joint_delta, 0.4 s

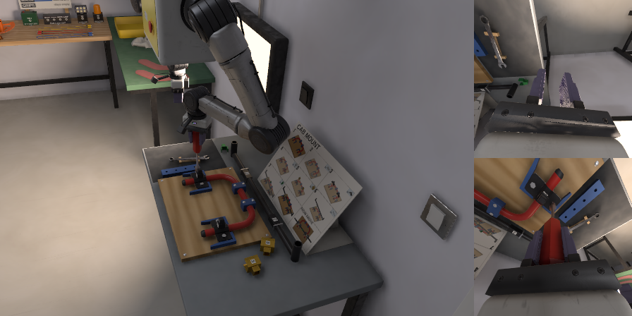R joints 29 16 -117 122 18 -94 -114, 55 -22 204, 0 0 -100, -79 61 0, 29. L joints -29 69 -52 132 8 -60 58, 62 321 207, 0 0 -100, 26 96 0, 28. Torso joints 705. Base. Camera -266 -1189 993, 31 75 -58, 94 -35 6

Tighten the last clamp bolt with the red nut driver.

R547474452501532521386471 L500500500500500501500500 B500500500
